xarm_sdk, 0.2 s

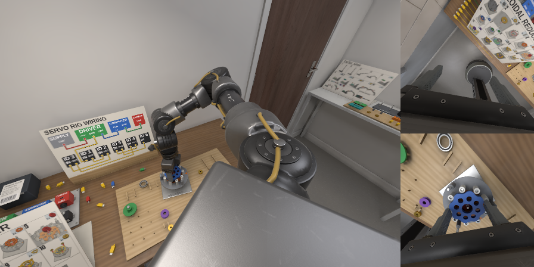R 425 -389 119, 0 0 -100, 41 -91 -1, 75. L 522 359 445, 0 0 -100, 0 -100 0, 110. Base. Head -60 42. Camera 92 -72 754, 37 -64 -67, -87 -50 0
right.set_servo_cartesian([424.9, -389.3, 118.7, -179.7, 0.1, 24.1])
right.set_gripper_position(578)
left.set_servo_cartesian([521.6, 359.4, 444.6, 180.0, 0.0, 0.0])
left.set_gripper_position(850)
base.move(0.0, 0.0, 0.0)
head.move(-60.0, 41.9)

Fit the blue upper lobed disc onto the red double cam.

right.set_servo_cartesian([424.8, -389.4, 118.7, -179.7, 0.0, 24.1])
right.set_gripper_position(532)
left.set_servo_cartesian([521.4, 359.5, 444.9, 180.0, 0.0, 0.0])
